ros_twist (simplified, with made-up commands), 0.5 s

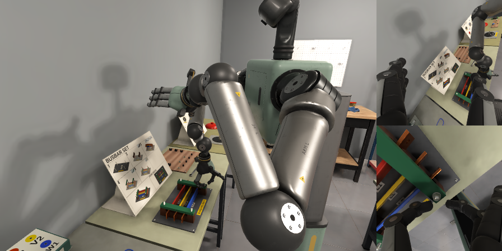R 277 -201 903, -8 -2 -100, -84 -53 8, 23, tips 0 -21 129, 23 102 129, 0 19 130, -23 102 129. L 433 48 1381, 37 -85 -37, -88 -21 -42, 126, tips 0 76 145, 23 -74 147, 0 -74 147, -23 -74 147. Base. Camera 395 782 1548, -2 -95 -31, -100 2 1

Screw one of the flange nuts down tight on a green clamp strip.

right_twist: {linear: {x: 0.003, y: -0.004, z: -0.001}, angular: {x: 0.01, y: -0.03, z: 0.15}}
right_gripper: {position: 0.022}
right_thumb: {thumb_x: 0.000, thumb_y: 0.000, thumb_z: 0.000}
right_index: {index_x: 0.000, index_y: 0.000, index_z: 0.000}
right_middle: {middle_x: 0.000, middle_y: 0.000, middle_z: 0.000}
right_ring: {ring_x: 0.000, ring_y: 0.000, ring_z: 0.000}
left_twist: {linear: {x: 0.000, y: -0.001, z: 0.000}, angular: {x: 0.00, y: 0.00, z: 0.00}}
left_gripper: {position: 0.126}
left_thumb: {thumb_x: 0.000, thumb_y: 0.000, thumb_z: 0.000}
left_index: {index_x: 0.000, index_y: 0.000, index_z: 0.000}
left_middle: {middle_x: 0.000, middle_y: 0.000, middle_z: 0.000}
left_ring: {ring_x: 0.000, ring_y: 0.000, ring_z: 0.000}
cmd_vel: {linear: {x: 0.000, y: 0.000}, angular: {z: 0.000}}
